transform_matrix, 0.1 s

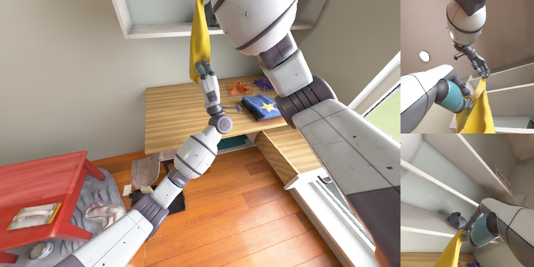R 879 -12 1363, 64 -4 -77, 75 -21 63, 0, tips 22 49 153, 26 65 155, 6 59 154. L 808 -12 1149, 89 28 36, 43 -28 -86, 0, tips 21 -47 154, 30 -65 156, 5 -60 155. Base. Head 0 46. Camera 228 0 1351, 69 0 -72, 0 -100 0
right matrix: 0.186 0.748 0.637 0.879 0.978 -0.206 -0.043 -0.012 0.099 0.631 -0.769 1.363; gripper: 0.000; thumb: 0.022 0.049 0.153; index: 0.026 0.065 0.155; middle: 0.006 0.059 0.154
left matrix: 0.138 0.430 0.892 0.808 -0.920 -0.278 0.276 -0.012 0.367 -0.859 0.358 1.149; gripper: 0.000; thumb: 0.021 -0.047 0.154; index: 0.030 -0.065 0.156; middle: 0.005 -0.060 0.155
base: 0.000 0.000 0.000
head: 0.000 0.804

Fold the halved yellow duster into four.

right matrix: 0.084 0.770 0.632 0.890 0.992 -0.121 0.016 -0.007 0.089 0.626 -0.775 1.346; thumb: 0.025 0.079 0.140; index: 0.029 0.043 0.145; middle: 0.007 0.051 0.149
left matrix: 0.158 0.359 0.920 0.794 -0.921 -0.281 0.269 -0.014 0.355 -0.890 0.286 1.146; thumb: 0.025 -0.081 0.141; index: 0.028 -0.041 0.145; middle: 0.007 -0.050 0.149
head: 0.001 0.804
